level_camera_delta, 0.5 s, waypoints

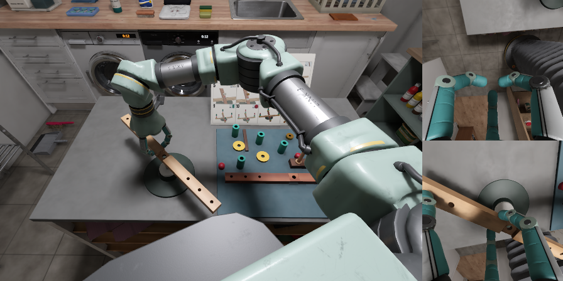R -174 502 396, 0 100 0, 70 0 -71, 85, tips 0 -106 133, 21 8 149, -21 8 149. L -433 333 121, 0 100 0, 91 0 42, 22, tips 0 19 133, 17 -10 133, -16 -10 133. Base. Head -24 50. Camera 627, 0 77 64, 100 0 0

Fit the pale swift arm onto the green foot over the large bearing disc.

R500517501498500498485t500500500i484496494m515497495 L500500500500500500501t500501500i500500500m500499500 B500500500
